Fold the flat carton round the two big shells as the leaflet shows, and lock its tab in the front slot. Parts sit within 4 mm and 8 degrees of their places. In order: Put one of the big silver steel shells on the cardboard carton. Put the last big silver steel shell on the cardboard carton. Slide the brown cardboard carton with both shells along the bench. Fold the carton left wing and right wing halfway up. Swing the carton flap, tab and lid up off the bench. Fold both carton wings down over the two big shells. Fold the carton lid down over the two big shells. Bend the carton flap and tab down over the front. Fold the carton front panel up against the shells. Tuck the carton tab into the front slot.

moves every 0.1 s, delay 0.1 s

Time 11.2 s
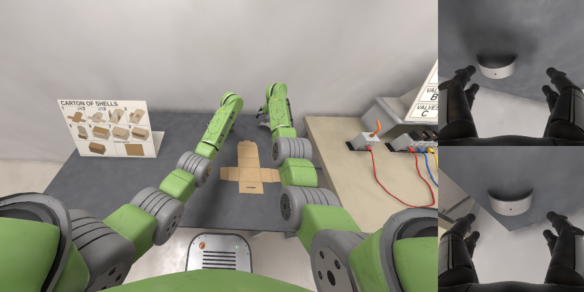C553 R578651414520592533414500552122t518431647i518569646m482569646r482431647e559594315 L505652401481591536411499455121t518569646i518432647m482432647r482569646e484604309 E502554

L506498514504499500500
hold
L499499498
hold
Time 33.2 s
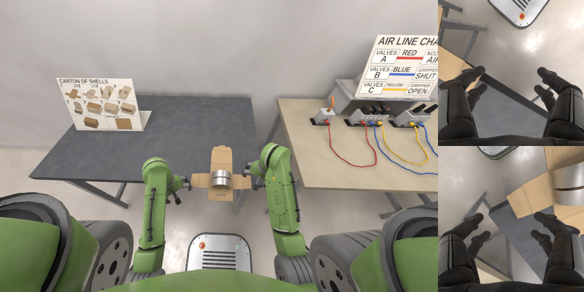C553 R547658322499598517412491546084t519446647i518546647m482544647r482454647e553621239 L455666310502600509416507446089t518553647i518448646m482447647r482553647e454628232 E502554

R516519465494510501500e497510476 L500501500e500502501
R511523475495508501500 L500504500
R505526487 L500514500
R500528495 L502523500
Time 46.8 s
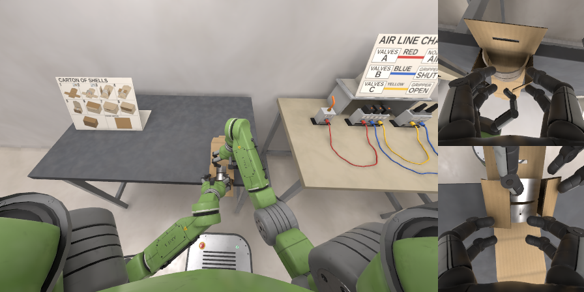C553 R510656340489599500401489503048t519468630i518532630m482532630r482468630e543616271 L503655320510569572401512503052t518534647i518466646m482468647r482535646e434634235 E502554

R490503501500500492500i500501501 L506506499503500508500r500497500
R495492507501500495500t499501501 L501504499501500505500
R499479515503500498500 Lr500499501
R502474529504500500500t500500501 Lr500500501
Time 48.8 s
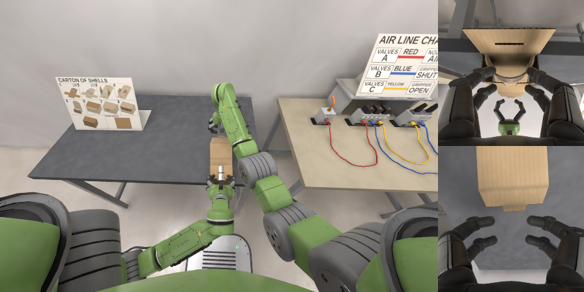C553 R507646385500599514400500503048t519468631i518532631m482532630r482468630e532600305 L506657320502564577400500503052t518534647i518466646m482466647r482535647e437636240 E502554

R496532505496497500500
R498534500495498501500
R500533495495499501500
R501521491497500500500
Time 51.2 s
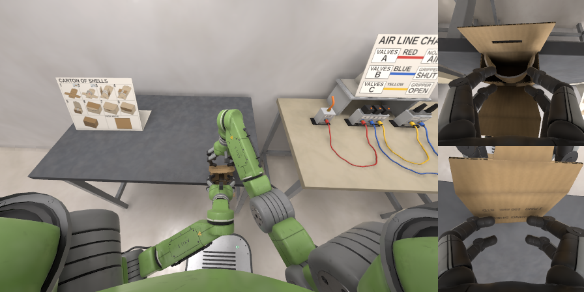C553 R506652339489599487401488493048t519468631i518532631m482532630r482468630e540609278 L506657320502563578400500502052t518534647i518466646m482466647r482534646e437637240 E502554

R501505498493504494500t499499500 L503496495505497500500
R500507496489502494500 L502500486509498500500
R500509495486499495500 L501505477512499501500r500499500
R500507496489499498500 L502511473513496503500
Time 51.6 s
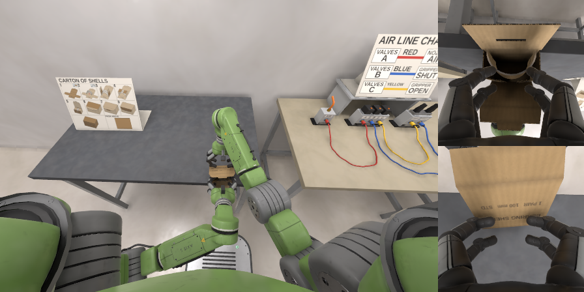C553 R506655338498597474400498500047t518468630i518532631m482532630r482468630e537603284 L507656317499556583400500498052t518534647i518466646m482466646r482535646e436637242 E502554

R500505497 L504515473513491505500t500497500i500502500m500503500r500498500
R501503497502500500500t500500501i500501500 L507512480511491506500t500495500i500505500m500505500r500495500
R502501496507500500500 L507507488507493506500
R501501497509500500500 L506506493504494507500t500496500i500504500m500504500r500495500
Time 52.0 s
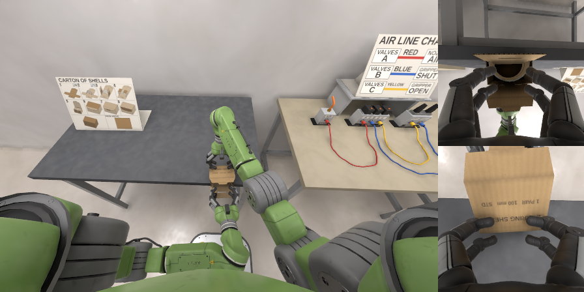C553 R506657337501594465400500499048t518468630i518531630m482532630r482468630e536601287 L508661307488539591401495489048t518532647i518468646m482468646r482533646e439639247 E502554

R500502497509500500500i500501501 L506506494504494507500t500497499i500504499m500505499r500496499
R500502497512500500500t501499501 L506504496504492509500t500491498i500512497m500512497r500488497
R500503497515500501500 L506502497503490512500t500500501i500501500m500501500r500499500
R501504497516500501500 L505499498502490511500t500502501i500498501
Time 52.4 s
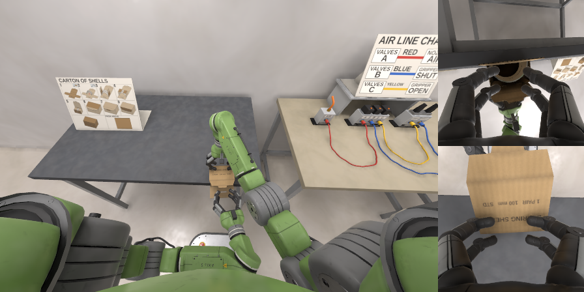C553 R506657337501598479400500499048t518468631i518532630m482532630r482468630e537608280 L510663305475530592404485478036t518526646i518474646m482474646r482526645e449641248 E502554

R501504498514500500500 L505498499501492508500m500494502r500505502
R500504498508500500500 L503498500500495504500
R500505498503500500500
R500505499i500501502
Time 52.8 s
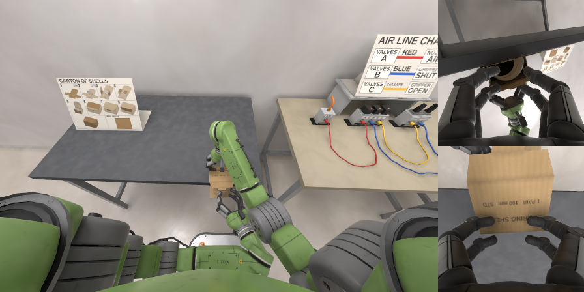C553 R506658337500600497400500499048t519468630i518532630m482532630r482468630e539616272 L511663305461524589409474467039t518528647i518473646m482473646r482527646e459641249 E502554

hold
L499500500
Rt500499502
L500500500
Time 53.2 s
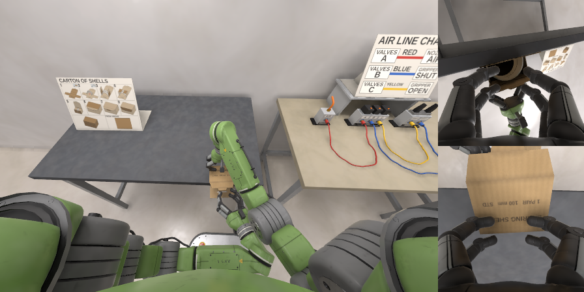C553 R506658337500600498400500499048t519468630i518532630m482532630r482468630e539616272 L511663305460525588409474467040t518528647i518472646m482472647r482528647e459641249 E502554

Rt499500502i500501503
hold
Ri500502503
Rt500501502i500502503 L499500500
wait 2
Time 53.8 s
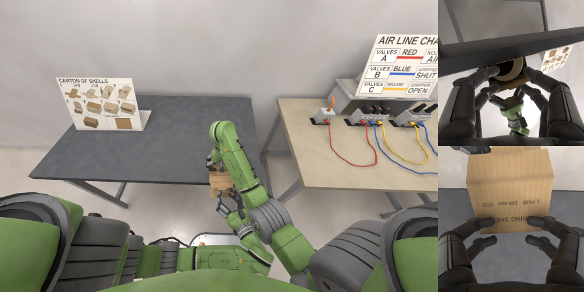C553 R506658337499600498400499499048t518468630i518532630m482532630r482468630e539616272 L511663305460525588409474467040t518528647i518472646m482472647r482528647e459641249 E502554

Ri500502503
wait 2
R500506499497500499500i500502503 L500498502498497505500
R500507499494500499500t501501502 L500496503496494509500
R500507499492500500500 L500496504495493511500
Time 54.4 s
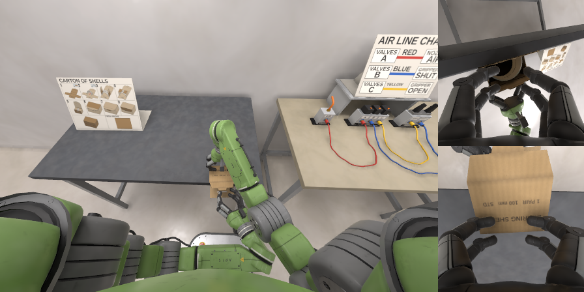C553 R506658337500600495400500499047t518469631i518532630m482532630r482468630e539615273 L511662305457524587412469465040t518528647i518472646m482472647r482528647e460641249 E502554

R500507499492500500500 L500496504496494509500
L500497506500498500500
L500499507504502492500
R500506498 L501502505505503488500
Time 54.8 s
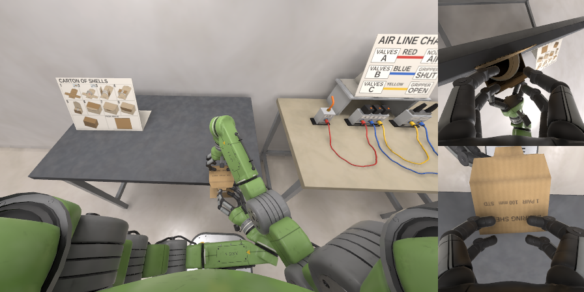C553 R506658337500599486400499499047t519470631i518532631m482532630r482468630e537611277 L510661307450524583416463461040t518528647i518472646m482472647r482528647e465640249 E502554

L501503502506503487500
Rt500500501 L502503500506502486500
Ri500503503 L502504500506502486500
Rt499499501 L502504502506503485500
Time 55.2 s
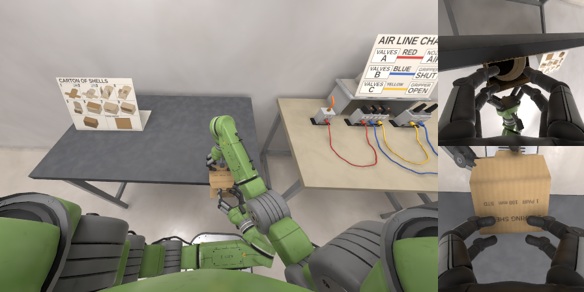C553 R506658337500599486400499499046t519470631i518532631m482532630r482468630e538611277 L512662309458526587409483461040t518528647i518472646m482471647r482529647e462641249 E502554

L501503503506506485500m500501499
R500506498500500499500 L499503505504510490500
L498502506501513496500
L497500506499514503500r500497500
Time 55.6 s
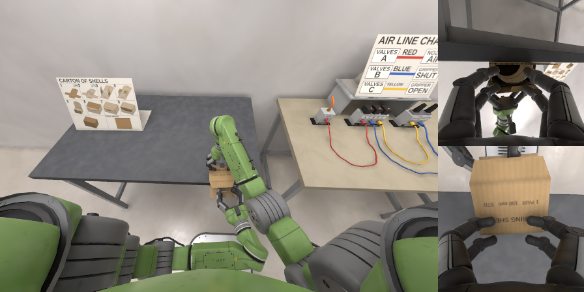C553 R506658337500599486400499499047t518469631i518532630m482532630r482468630e538611278 L512664310471526592405501470040t518528647i518472646m482472646r482530646e455641249 E502554

L497499504498513509500r500497500
Ri500504503 L497498502498508512500
Rt500500502 L498497499498503512500
L500499492500502501500r500498500
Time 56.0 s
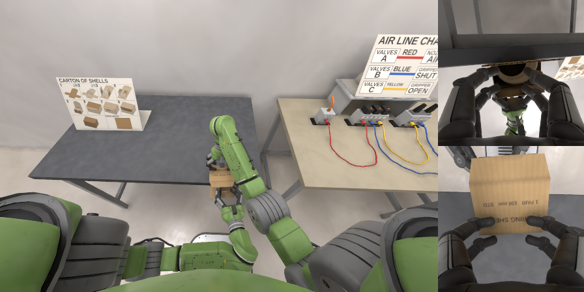C553 R506658337500599486400500499047t518469631i518531630m482532630r482468630e538611278 L512664311482526595402488484040t518528647i518472646m482472646r482528646e447641248 E502554

L501501485500503489500
Ri500504503 L497497483496504489500
Ri500504503 L491489486490505494500
Rt501499501 L488484496486505496500r500501500
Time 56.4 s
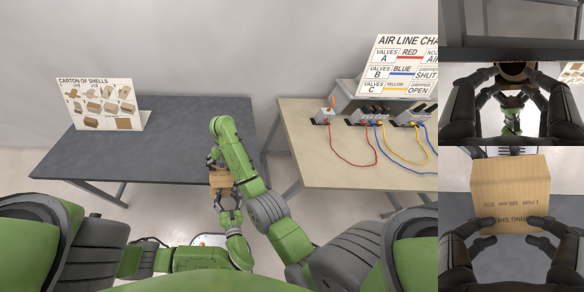C553 R506658337500599486400500499047t518469631i518532630m482532630r482468630e538611278 L511663305489531594401497490040t518528647i518472646m482472646r482527646e442640249 E502554

L488483505484504496500
L492489511483502498500
L497497513483501499500
Rt500499502i500505504 L499505509483500499500
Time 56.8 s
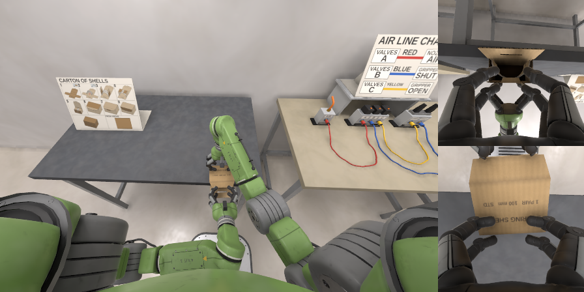C553 R506658337500599486400500498046t519469630i518531630m482532630r482468630e538611278 L507658308496554584400500495040t518528647i518472646m482472646r482528647e435637247 E502554

L500512504484500499500
Ri500506504 L500515503487500500500
R501506498 L500516504491500500500m500499501
L500510504
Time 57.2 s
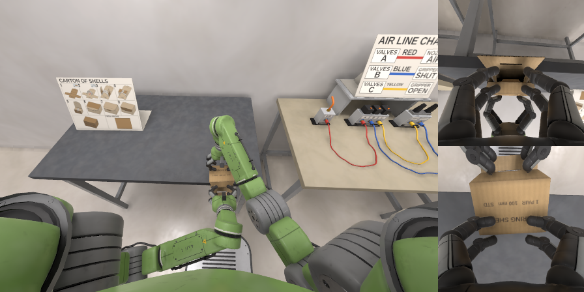C553 R506658337500599486400500499046t519469631i518532630m482532630r482468630e538611278 L507663310496570571400500495040t518528647i518472646m482473646r482527646e438637244 E502554

hold
hold
hold
Rt499498501 L500502491506500501500
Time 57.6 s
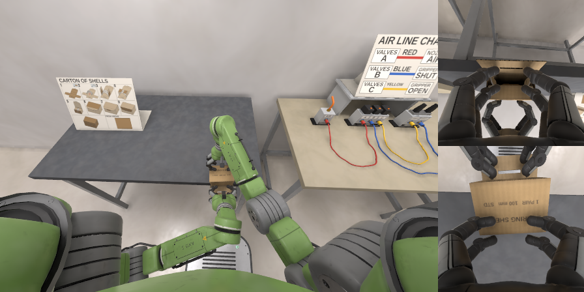C553 R506658337500599486400500499046t519470631i518532630m482532630r482468630e538611278 L507664310497572570400500495040t518528647i518472646m482473646r482528646e438637243 E502554

Rt499498502 L501505482513500501500
Ri500506504 L501512477517500501500m500499501
Rt500498502 L501519476518500501500
L501525480518500500500m500501500
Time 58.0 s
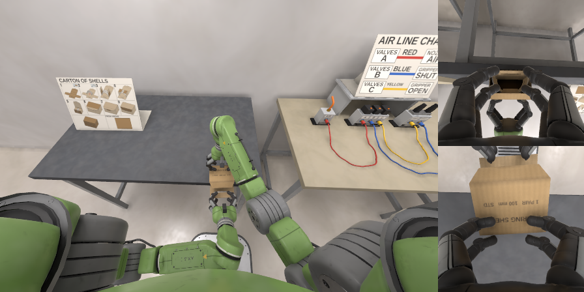C553 R506658337500599486400500499046t518469631i518532630m482532630r482468630e538611278 L507668303496557582400499495040t518528647i518472646m482471647r482528646e434637247 E502554

Ri500507504 L501526488516500500500m500501499
R501505499496500499500t500497502 L501520497510500500500
R501504499491500499500e498498505 L500512503504500500500e504498500
R500504500489500500500 L499509505502500500500
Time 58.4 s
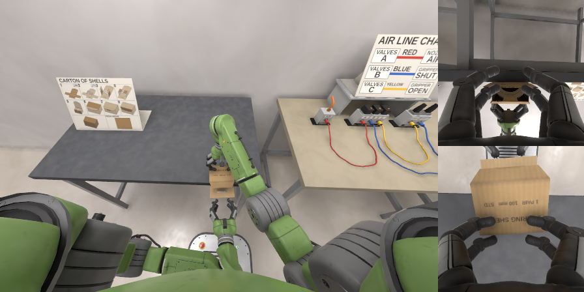C553 R506658337500598482400500499047t518469631i518532631m482532630r482468630e538610279 L508677299496539592400500495040t518528647i518472646m482472647r482528646e435639251 E502554

R500503501488500500500 L500507506
R501501500489500499500 L500501510
R501500500490500499500i500506502 L499494513500500500500
R500499500492500500500t501499500e496474515 L499486509e497500498
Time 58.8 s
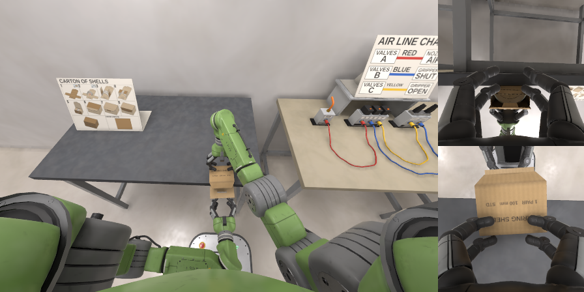C553 R506659337500594465400500499051t518467632i518534632m482532630r482468630e536605286 L507679303495538592400500495040t518528647i518472646m482472646r482528646e436639250 E502554

R500499500494500500500t500501499i500504501 L500480505
R500499499497500500500t500501498i500502500 L500479507
Ri500501500 L500482512
R500500498501500500500i500499499 L499488515
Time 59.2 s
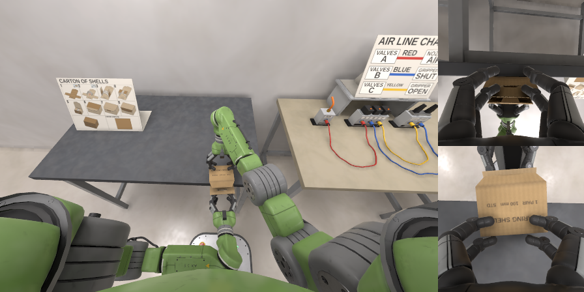C553 R507659337500590457400500499053t518468631i518536633m482532630r482468631e535597292 L507671306495538592400500495040t518528647i518472646m482472646r482528646e434639248 E502554

R500501498503500500500 L500493515
R500502498508500500500i500498499 L500497513
R501505497513500499500i500497500 L499500512m500499501
R501504497514500499500i500497500e506516473 L500501507e500501497
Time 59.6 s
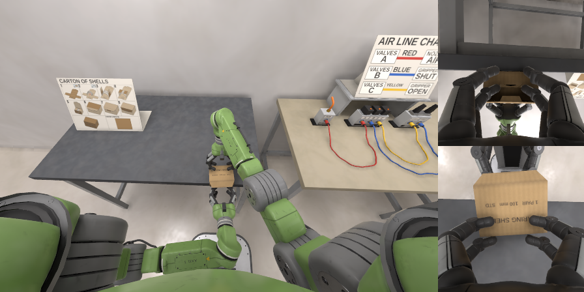C553 R506659337500594465400499499052t518468631i518535631m482532630r482468630e535599289 L507669313495538592400500495040t518528647i518472646m482473646r482528646e434638246 E502554

R501504497514500500500e507514474
R501505497514500500500i500497501
R502506496513500499500t500501501i500497501 L500500501
R502506497508500499500i500496502 Lr500500501
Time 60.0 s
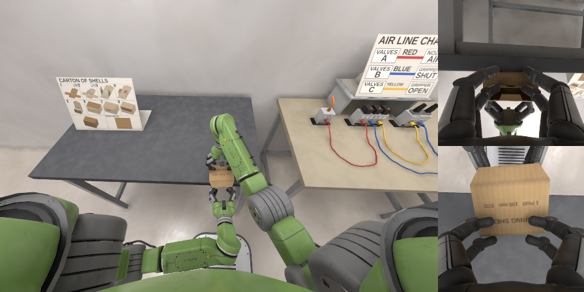C553 R506658337499599485400499499051t518467630i518534630m482532630r482468631e538605278 L507668314496538593400500495040t518528647i518472646m482473647r482528646e434638246 E502554

hold
Ri500496502
hold
Ri500496502 Lm500499500r500501500
Rt501501502i500496503
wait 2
R502508498 L501499492498500500500
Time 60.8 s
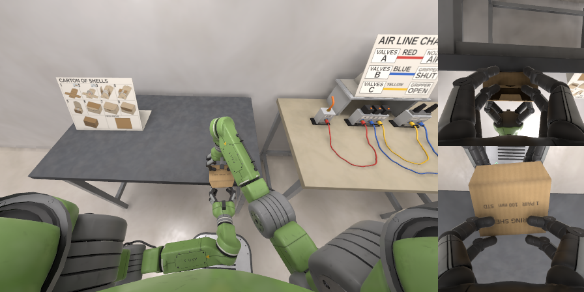C553 R506658337500599490400499499048t519468630i518532630m482532630r482468630e539607275 L507668314495537593400500495040t518528647i518472646m482472647r482528647e434638246 E502554

L501497483495499500500
L501492480489499500500
Ri500498502 L501485483484500499500m500501500
L501480491481500499500
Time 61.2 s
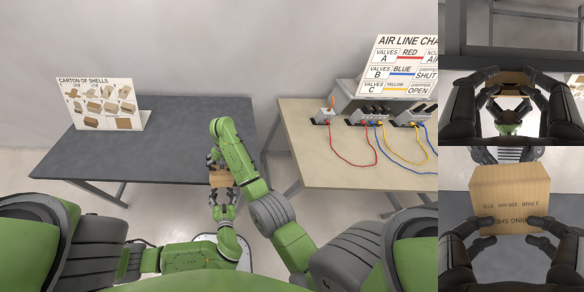C553 R506658337499599490400499499047t519468630i518532630m482532630r482468630e539607275 L507667309495545589400500494040t518528647i518472646m482471647r482528647e434638247 E502554

Rt499500501 L500479500481499500500
L501487508483500500500
L501496511486500499500
L500503509490500499500
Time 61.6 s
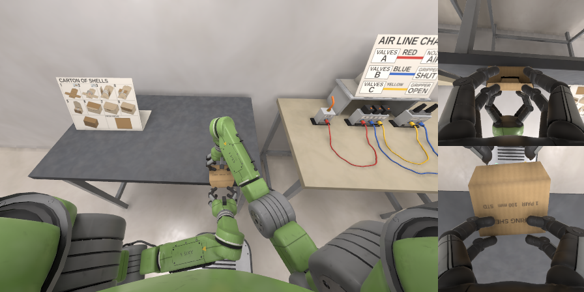C553 R506658337499599490400499499047t518469630i518531630m482532630r482468630e539607275 L507660307496567574400499495040t518528647i518472646m482472647r482528647e437637245 E502554

Rt500499502i500499503 L500509505494500500500
L500511503497500500500
L500510503m500499500
Ri500500503 L500509503
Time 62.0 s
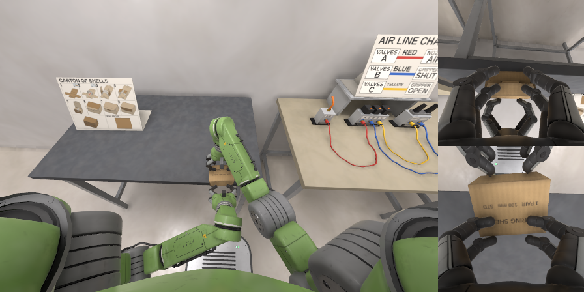C553 R506658337499599490400499499047t518469631i518531630m482532630r482468630e539607275 L507663310496574567400500495040t518528647i518472646m482473646r482528647e440637243 E502554

L500507503
Rt500500502 L500504502
hold
Ri500501503 L501501501
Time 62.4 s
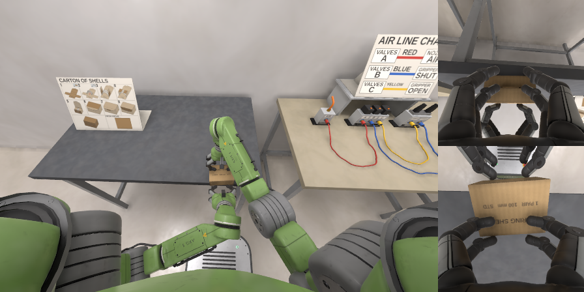C553 R506658337499599490400499499047t518469631i518531630m482532630r482468630e539607275 L507666311496574567400500495040t518528647i518472646m482472646r482528647e439637243 E502554

hold
hold
R502505498499500499500
R502503498497500499500 L500499501
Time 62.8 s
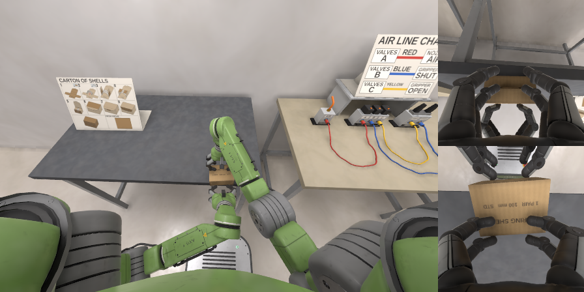C553 R506658337499599490400499499047t518469631i518532630m482532630r482468630e539607275 L507666311496574567400500495040t518528647i518472646m482472646r482528647e439637243 E502554

R502502499492500499500i500501502 L500497500
R502501500488500499500 L500495500m500499501
R501501500492500500500 L501496501
R501501499t500499500 L500498503
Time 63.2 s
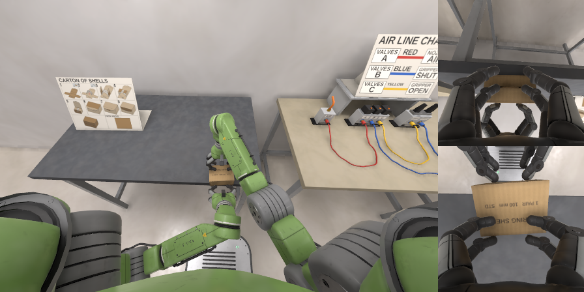C553 R506657337500598479400500499047t518469632i518532632m482532630r482468630e537603280 L507665311496574567400500495040t518528647i518472646m482472646r482528647e439637243 E502554

R501502497503500500500t500499499i500501500 L500500502r500499499
R501503497507500500500 L500502501
R501505497512500500500t500499499r500499501 L500503501m500499500
R501506497515500499500 L500503502
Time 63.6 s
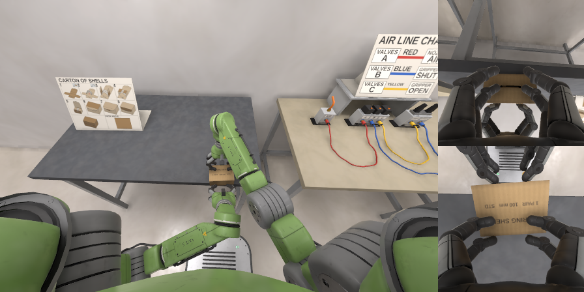C553 R506658337500598481400499499048t518468631i518532631m482532630r482468630e538604278 L507665311496575567400500495040t518528647i518472646m482472647r482528646e440637242 E502554

R501506497511500499500t500499499 L501501503
R501506497505500500500 L500501504
L500500506r500500501
L500500506
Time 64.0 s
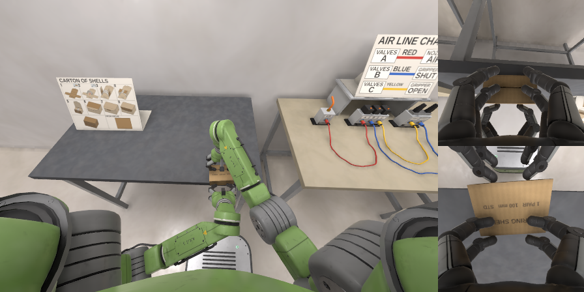C553 R506658338499600497400499499049t518468630i518532630m482532630r482468631e540610272 L507666313496574567400500495040t518528647i518472646m482472647r482528646e440637243 E502554

R502506498500500499500t501500501 Le502492500
L500500504
R501506497i500501503
Rt500500502
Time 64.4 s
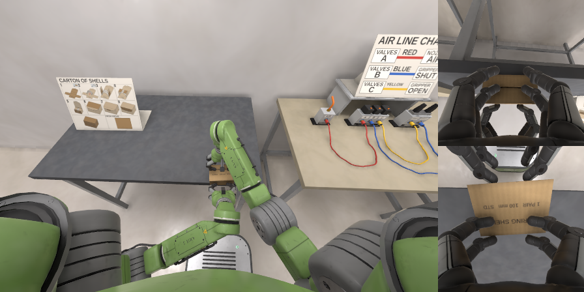C553 R506658338499600498400499499048t519468630i518532630m482532630r482468631e540610272 L507666314497574567400500495040t518528647i518472646m482472646r482528646e440636243 E502554

R501505497r500500499
R501500497502500499500 L500500502
R501493497505500499500t500499502i500501503 L500500501
R503483498507501500500 L500500502r500501501
R505474500508501502500t499500500i500499500 L500500502
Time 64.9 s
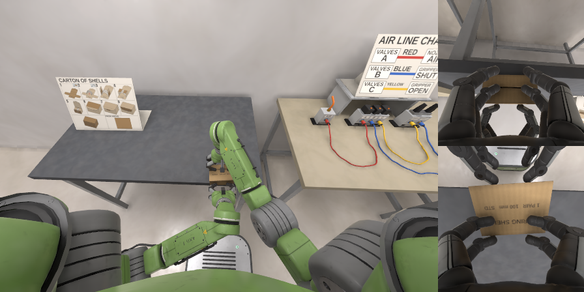C553 R506657337500600500400500498049t519468631i518533632m482532630r482468631e541610269 L507666313496574567400500495040t518528647i518472646m482472647r482528647e440636242 E502554

R510469500509500504500i500499498e508502489 L500500504e501499500
R514468501510500506500t500500499e510508488 L500500506m500501500r500500499e503497500
R517471501510501507500t500500499e511507486 L500499506
R517478500509501506500e510506487 Le501500500
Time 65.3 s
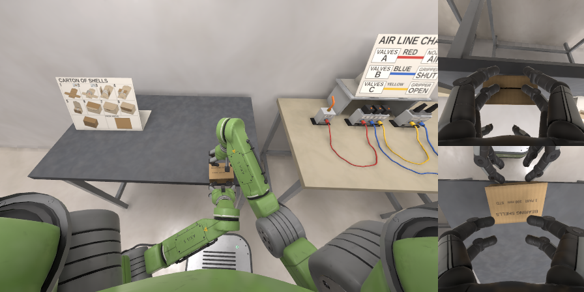C553 R510644338494599514400494498048t518468631i518532631m482532630r482468630e544611264 L507666316496574567400500495040t518528647i518472646m482471647r482529647e441636242 E502554

R511487500505501503500 L501497495498500500500
L500494485496500500500
R500500499500500500500 L496490470492500499500
R499500499 L490488458488500499500
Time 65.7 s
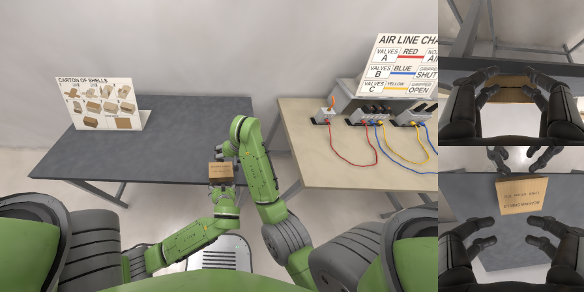C553 R515637338488597523401488499048t518468631i518532631m482532630r482468630e547612261 L506664314496576564400500495040t518528647i518472646m482472647r482528646e441635242 E502554

L486487457487500500500
L486489464488499500500
L491493479
L497497493497500500500
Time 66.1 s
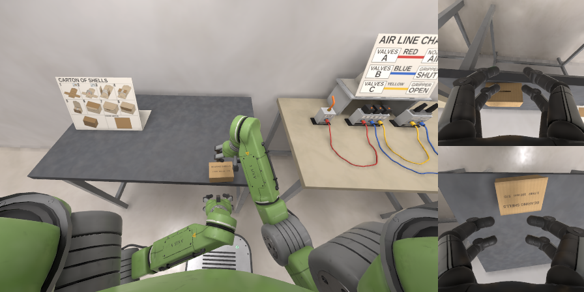C553 R515637338488597523401488499048t518468631i518532631m482532630r482468630e547612261 L502659297497586551400500495040t518528647i518472646m482472647r482528646e434630242 E502554

L500500499
hold
hold
hold
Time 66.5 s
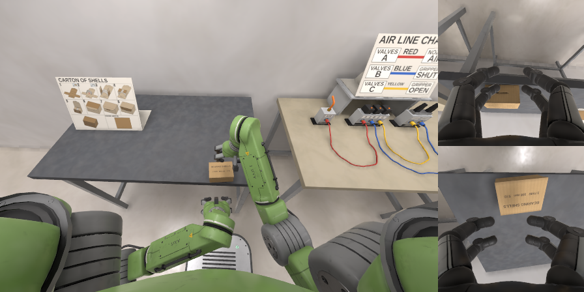C553 R514637338488597522401488499048t518468631i518532631m482532630r482468630e547612260 L501659295498587548400500495040t518528647i518472646m482472647r482528646e433629241 E502554

hold
L501500498
hold
hold
hold
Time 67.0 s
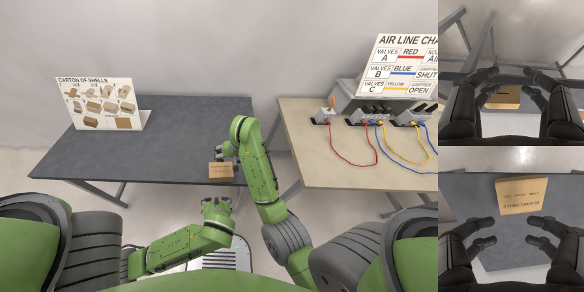C553 R515637338488597523401488499048t518468631i518532631m482532630r482468630e547612260 L501659295497588548400500495040t518528647i518472646m482472647r482528646e434629241 E502554

hold
hold
hold
hold
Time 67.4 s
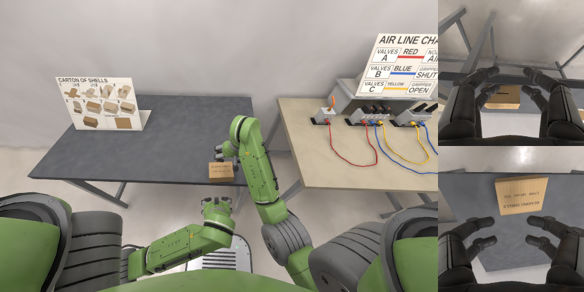C553 R515637338488597523401488499048t518468631i518532631m482532630r482468630e547612261 L501659295497588548400500495040t518528647i518472646m482472647r482528646e434629241 E502554

hold
hold
hold
hold
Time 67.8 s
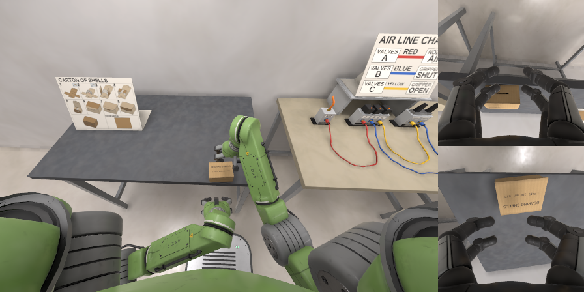C553 R515637338488597523401488499048t518468631i518532631m482532630r482468630e547612260 L501659295497588548400500495040t518528647i518472646m482472647r482528646e434629241 E502554

done
